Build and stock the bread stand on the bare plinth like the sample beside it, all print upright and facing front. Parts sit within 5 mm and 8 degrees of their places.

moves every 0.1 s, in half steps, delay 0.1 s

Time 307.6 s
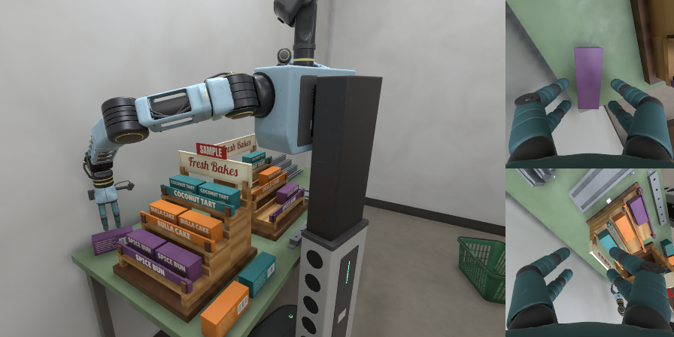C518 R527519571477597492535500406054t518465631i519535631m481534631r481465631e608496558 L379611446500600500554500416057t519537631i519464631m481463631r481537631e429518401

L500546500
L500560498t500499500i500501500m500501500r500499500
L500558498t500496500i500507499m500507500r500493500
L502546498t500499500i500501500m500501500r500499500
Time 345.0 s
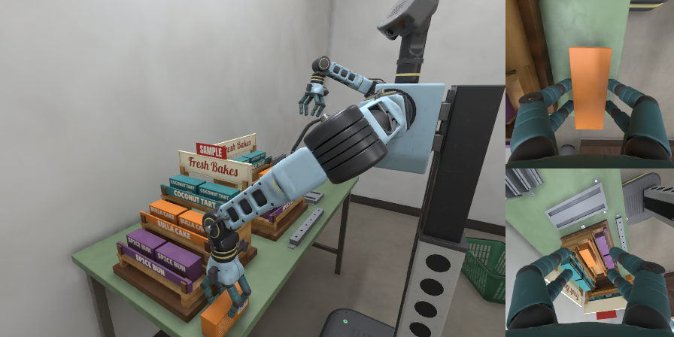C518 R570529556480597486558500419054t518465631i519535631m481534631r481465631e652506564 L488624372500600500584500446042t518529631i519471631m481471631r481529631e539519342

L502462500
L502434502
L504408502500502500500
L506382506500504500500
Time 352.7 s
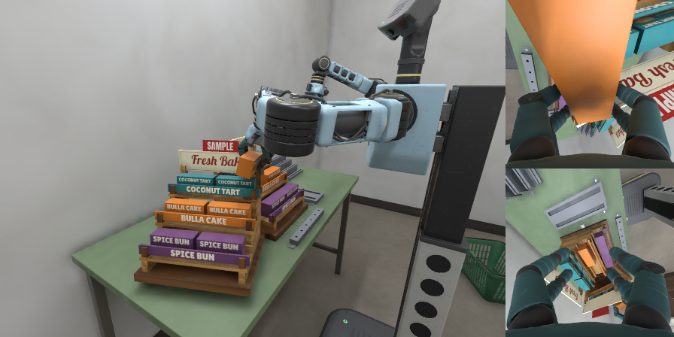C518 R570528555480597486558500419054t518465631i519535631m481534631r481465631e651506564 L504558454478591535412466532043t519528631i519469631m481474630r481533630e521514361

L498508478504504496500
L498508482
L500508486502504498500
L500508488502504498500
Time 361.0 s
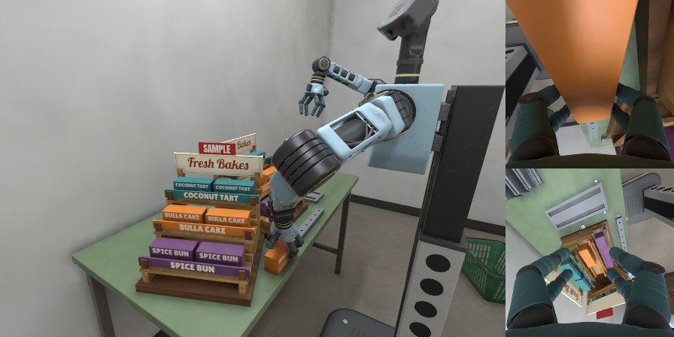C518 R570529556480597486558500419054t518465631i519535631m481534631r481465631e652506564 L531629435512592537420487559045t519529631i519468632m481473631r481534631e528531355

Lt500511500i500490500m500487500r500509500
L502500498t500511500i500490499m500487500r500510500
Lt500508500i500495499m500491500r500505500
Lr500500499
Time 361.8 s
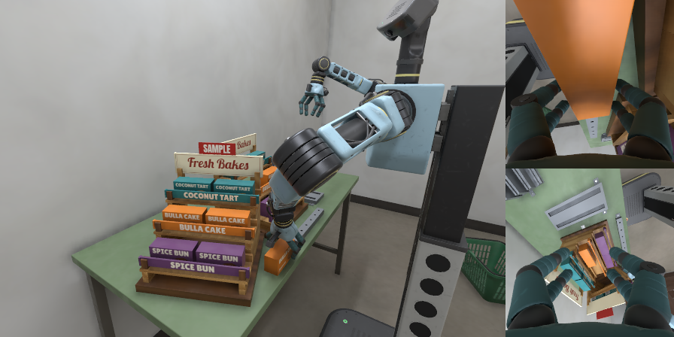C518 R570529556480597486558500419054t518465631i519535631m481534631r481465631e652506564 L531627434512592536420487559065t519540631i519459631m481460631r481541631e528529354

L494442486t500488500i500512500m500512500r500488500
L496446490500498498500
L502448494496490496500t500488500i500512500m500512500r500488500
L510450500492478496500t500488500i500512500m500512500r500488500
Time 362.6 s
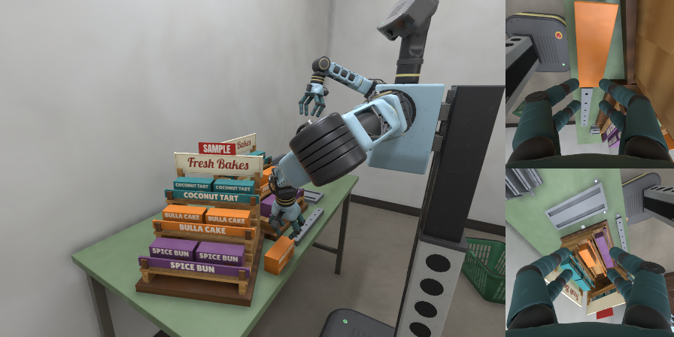C518 R570529556480597486558500419054t518465631i519535631m481534631r481465631e651506564 L532610432509594532410493544023t519519631i519479631m481480631r481521631e534522346

L492502450484422500500t500497499i500503499m500504499r500496499
L482514436488420502500t500493498i500509497m500509497r500491497
L474522426492420506500t500499500i500502500m500502500r500498500
L470528420496420508500t500497499i500506498m500506498r500494498
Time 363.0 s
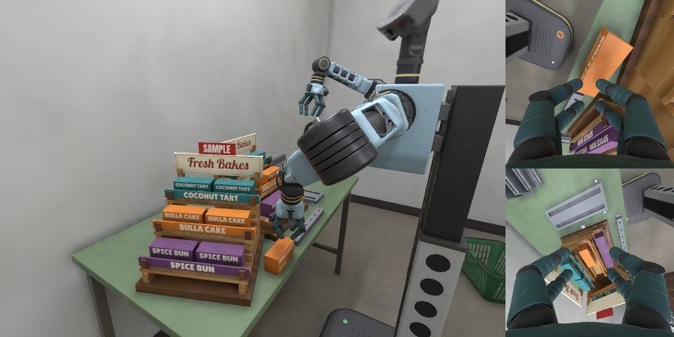C518 R570529556480597486558500419054t518465631i519535631m481534631r481465631e651506564 L531609425498597525400497503015t519515630i519484630m481485630r481515630e537521343

L468530414500422512500t500503502i500497502m500496502r500503502
L466532412502424514500
Re498498500 L466532410506424516500e542484476
L466532410510424518500t500501500
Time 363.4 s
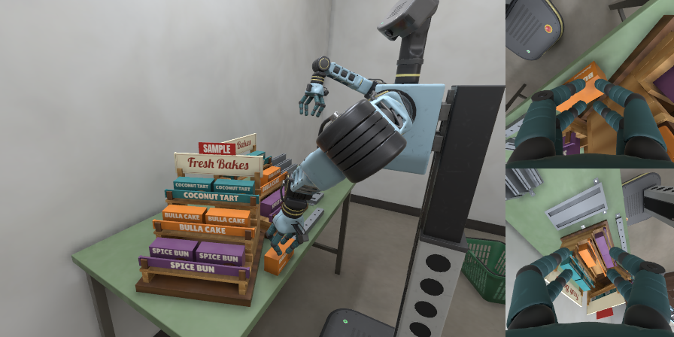C518 R570529556480597486558500419054t518465631i519535631m481534631r481465631e651506564 L525614411482597519409491460013t519515631i519486630m481486630r481514630e544517339

L468532416516426520500m500499500
L470534424520426522500
L474534438524426522500
L476536454526428522500e478518512
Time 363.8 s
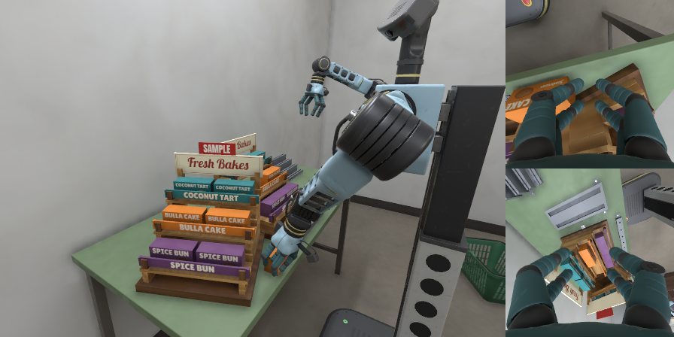C518 R570529556480597486558500419054t518465631i519535631m481534631r481465631e652506564 L519620398465592515434487426016t519516631i519484631m481484631r481515631e549515336

L478536472526434522500e460524522
L482534484524442518500
L486528494522452514500
L490520498516466510500
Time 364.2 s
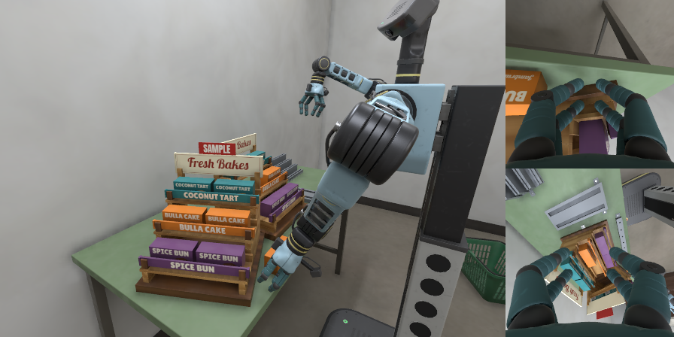C518 R570529556480597486558500419054t518465631i519535631m481534631r481465631e652506564 L514626391449585511468493406016t519516631i519484631m481484631r481516631e545518338

L494514500512478508500
L498508500506488504500
hold
hold
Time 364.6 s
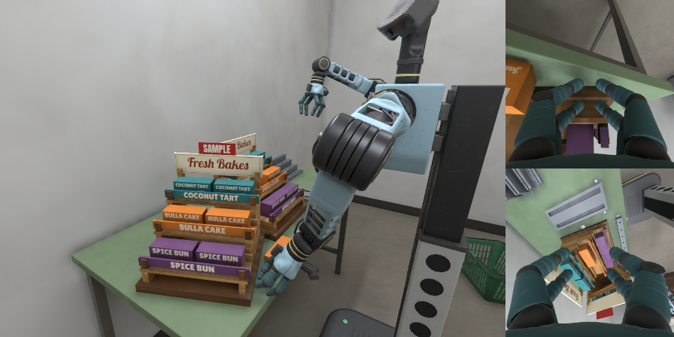C518 R570529556480597486558500419054t518465631i519535631m481534631r481465631e652506564 L512628391444582510483500401016t519516631i519484631m481484631r481516631e541522341

hold
hold
L494500502
L488500506500498500500
L482502508
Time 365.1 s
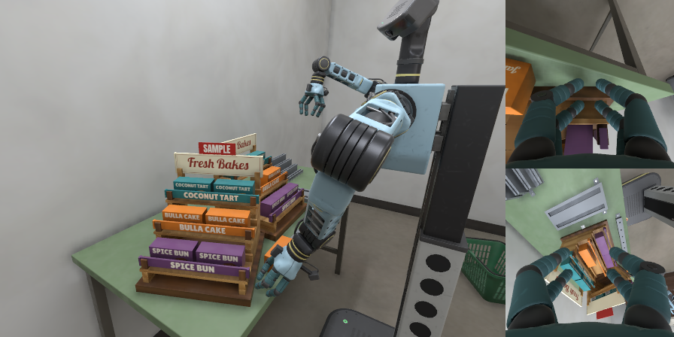C518 R570529556480597486558500419054t518465631i519535631m481534631r481465631e652506564 L512629391443582509484500401016t519516631i519484631m481484631r481516631e541522341

L480502508
L478502506
L480502506
L484502504
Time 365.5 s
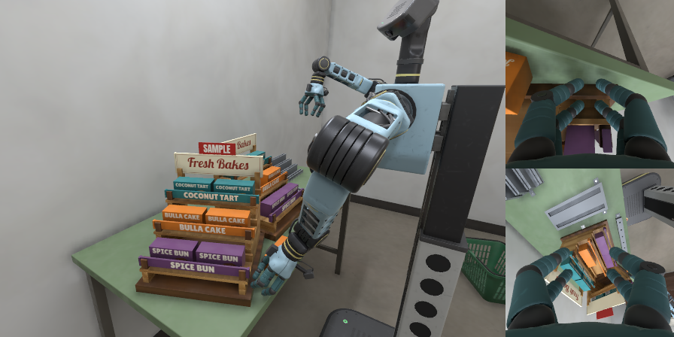C518 R570529556480597486558500419054t518465631i519535631m481534631r481465631e652506564 L508629393443582509485500401016t519516631i519484631m481484631r481516631e540523342

L486500500500502502500
L486500496500504502500
L480498492500506502500r500501500
L472498490500508502500
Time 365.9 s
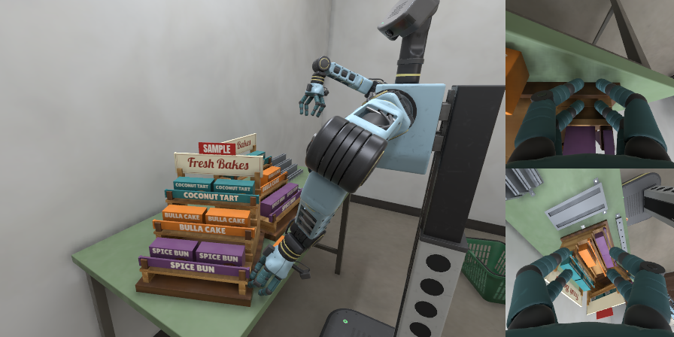C518 R571529556480597486558500419054t518465631i519535631m481534631r481465631e652506564 L507629393444582509484500401016t519516631i519484631m481484631r481515631e539523342

L464498488500510502500
L460498488500512502500m500501500r500503501
L456498486500512502500r500504501
L454498486500514502500r500505502
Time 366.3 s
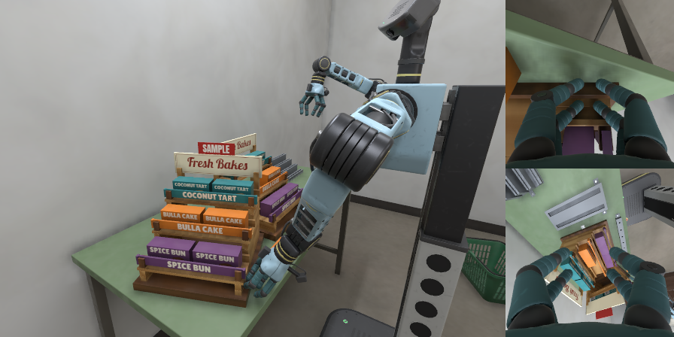C518 R571529556480597486558500419054t518465631i519535631m481534631r481465631e651506564 L504630391444582512479500402016t519516631i519484631m481483631r481513630e541522341

L454498486500514502500m500502500r500506502
L454498486500514502500
L452498486500514502500m500501500r500508503
L452498486500514502500r500509503
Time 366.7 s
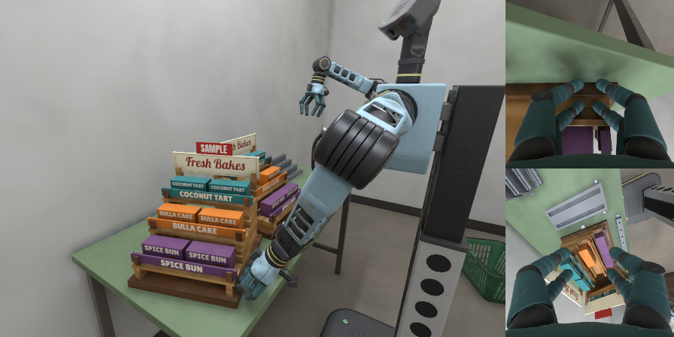C518 R571529556480597486558500419054t518465631i519535631m481534631r481465631e651506564 L497630389445582517471500404016t519516631i519484631m481485631r481512629e542521340

L454498486500514502500m500499500r500510504
L454498486500514502500r500511504
L454498486500512500500r500513504
L452498486500512500500r500514504
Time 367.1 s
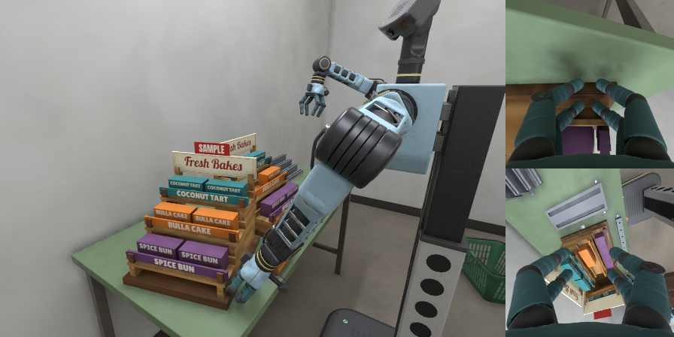C518 R571529556480597486558500419054t518465631i519535631m481534631r481465631e651506564 L492630387446582520465500406016t519516631i519484631m481484631r481511629e542520340

L454498486498512502500r500515505
L454498486498514502500r500516505
L454500486500514502500r500517505
L454500486500514502500r500518505
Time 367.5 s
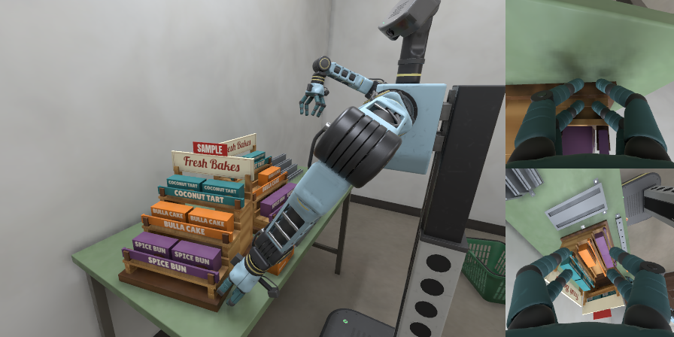C518 R571529556480597486558500419054t518465631i519535631m481534631r481465631e651506564 L487629385448582524458500409016t519516631i519484631m481484631r481511629e542520340

L456500486500512502500r500519505
L458498486500512502500r500520505
L460498488500510500500r500520505
L464500490500508500500r500520504
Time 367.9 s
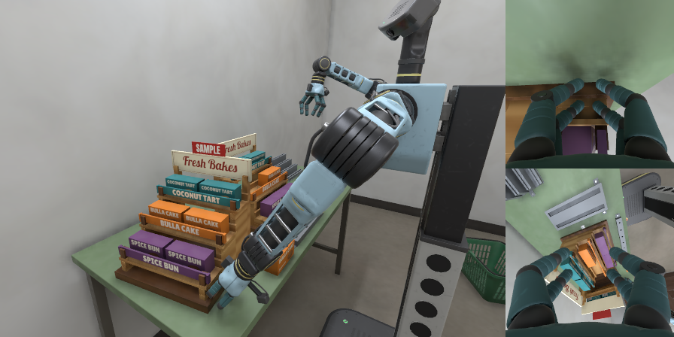C518 R571529556480597486558500419054t518465631i519535631m481534631r481465631e651506564 L481629383450582528452500413016t519516631i519484631m481484631r481513630e541521341

L468500492500506502500r500520504
L474500494500506502500r500520503
L482500496r500519503
L492500494
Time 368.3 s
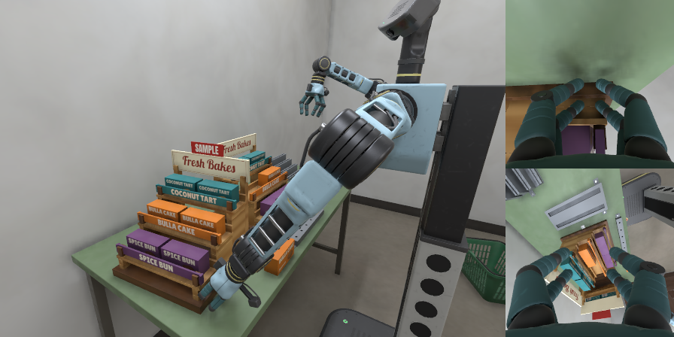C518 R571529556480597486558500419054t518465631i519535631m481534631r481465631e651506564 L477629382451582530448500415016t519516631i519484631m481484631r481518632e540521342

L504498490r500514502
L518494484r500510502
L530490480r500492499
L530488482r500486498
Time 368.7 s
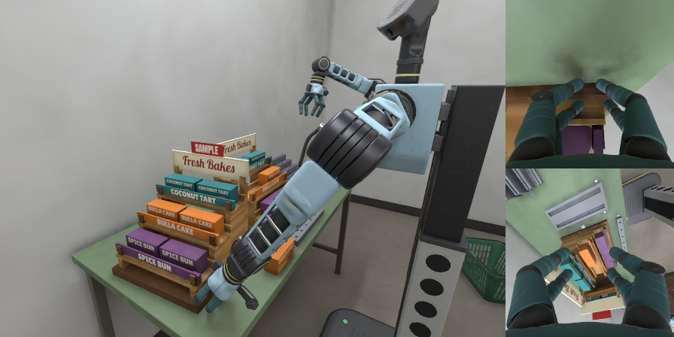C518 R570529556480597486558500419054t518465631i519535631m481534631r481465631e652506564 L477629380451582530447500415016t519516631i519484631m481484631r481532634e540521341

L522488488r500485497
L514492494
hold
hold
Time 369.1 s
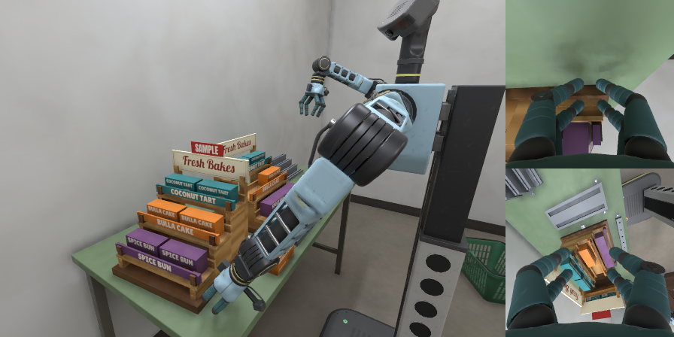C518 R571529556480597486558500419054t518465631i519535631m481534631r481465631e652506564 L481627378451582530447500415016t519516631i519484631m481484631r481518632e543519339

L502500498
hold
hold
hold
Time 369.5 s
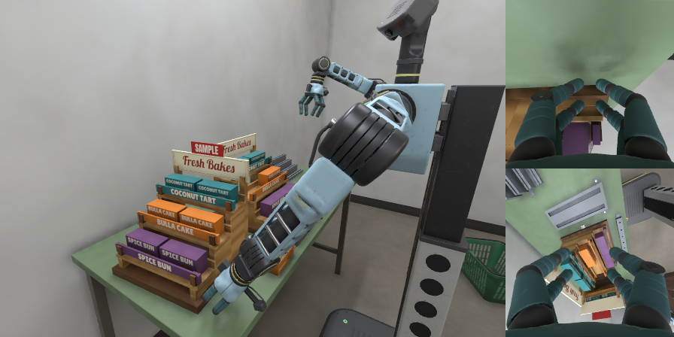C518 R570529556480597486558500419054t518465631i519535631m481534631r481465631e652506564 L481627378451582530447500415016t519516631i519484631m481484631r481517631e544519339

hold
L510488494
L520476488t500506500i500494500m500494500r500505500
L528468484498502500500t500518500i500482500m500482500r500517500
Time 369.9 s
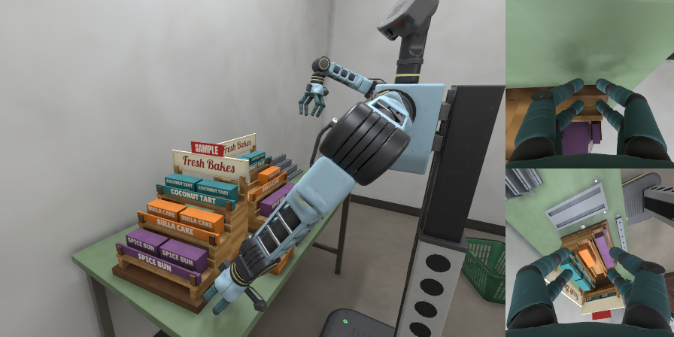C518 R570529556480597486558500419054t518465631i519535631m481534631r481465631e652506564 L481627377451582530447500415016t519516631i519484631m481484631r481517631e544518339

L530464486494508500500t500520500i500480500m500480500r500520500
L532466498486516500500i500484500
L536468514478528498500
L544468538470542498500
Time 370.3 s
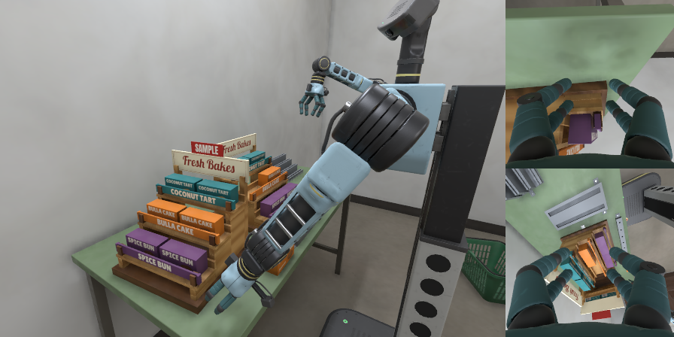C518 R570529556480597486558500419054t518465631i519535631m481534631r481465631e652506564 L486621375453583529443496418054t519535631i519466631m481466631r481535631e547512337

L554470560464552496500
L562472578460560494500e454444540
L566476588458564492500e450456546
L570478592460568490500e452470546
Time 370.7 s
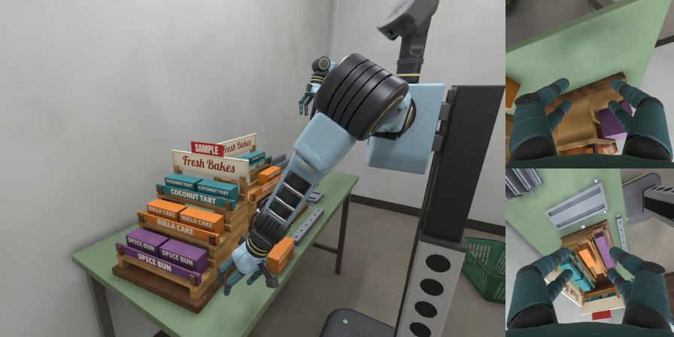C518 R570529556480597486558500419054t518465631i519535631m481534631r481465631e652506564 L494616384461589523423482439057t519537631i519464631m481464631r481537631e542502341

L572480594462570488500e452480546
L572480594466572486500
L570480594468572486500
L568480594470572484500
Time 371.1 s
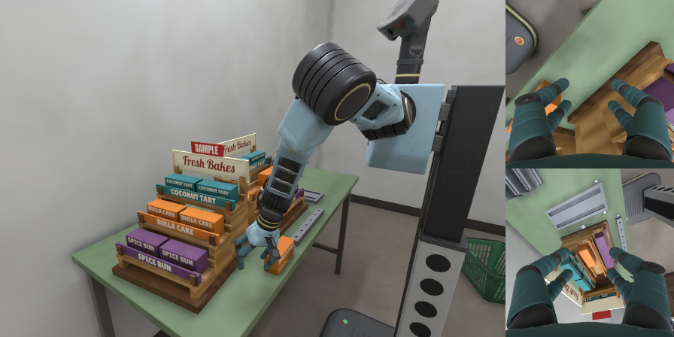C518 R570529556480597486558500419054t518465631i519535631m481534631r481465631e652506564 L505613399475596515405478477057t519537631i519463631m481464631r481537631e534498349

L568480594474572482500e438490582
L566482592476572482500
L566484592480570480500
L560488584484564482500
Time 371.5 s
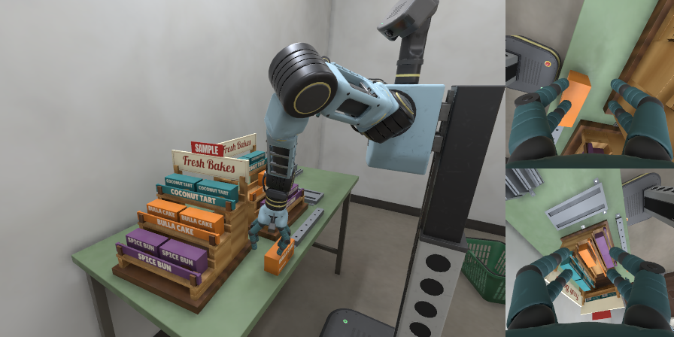C518 R570529556480597486558500419054t518465631i519535631m481534631r481465631e652506564 L516610414488599506403487519057t519537631i519463631m481464631r481537631e525497360

L554492572488556482500
L540500552492540486500
L526506534496526490500
L512508518500514496500e490508526
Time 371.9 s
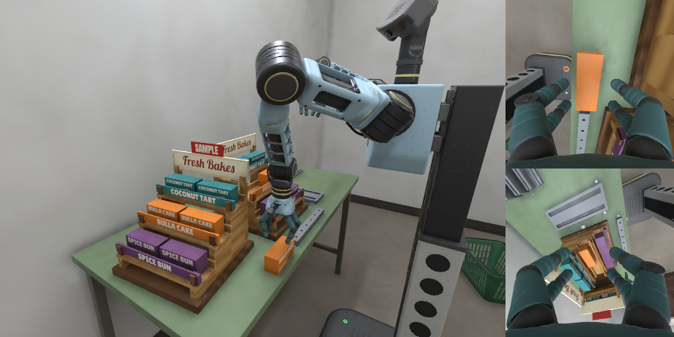C518 R570529556480597486558500419054t518465631i519535631m481534631r481465631e652506564 L525610425498600500412499547057t519537631i519463631m481464631r481537631e518493379

L504506508502508498500e494512502
Le498510494
hold
L502500498500500500500
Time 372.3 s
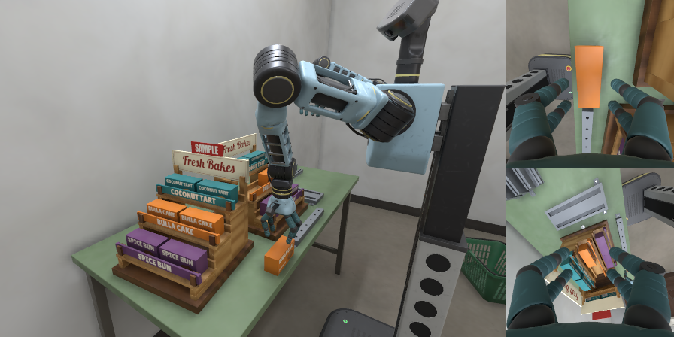C518 R570529556480597486558500419054t518465631i519535631m481534631r481465631e652506564 L526611427500600500414500552057t519537631i519463631m481464631r481537631e516494382

hold
hold
hold
L500514496
L500530496
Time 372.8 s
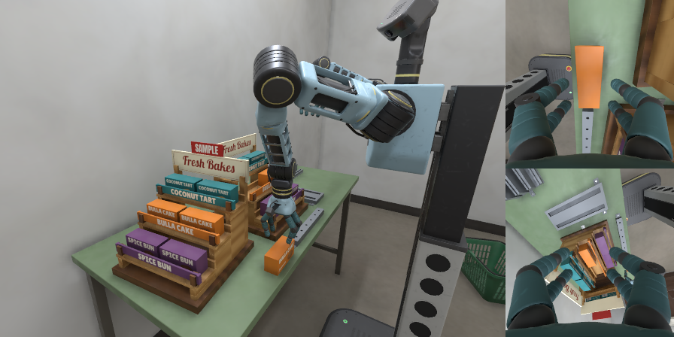C518 R570529556480597486558500419054t518465631i519535631m481534631r481465631e652506564 L526611427500600500414500552057t519537631i519463631m481464631r481537631e516494382

L502550496
L502560496t500499500i500501500m500501500r500499500e482538540
L502556498t500496499i500507499m500507499r500493499e484520568
L502544496t500499500i500501500m500501500r500499500e490498584
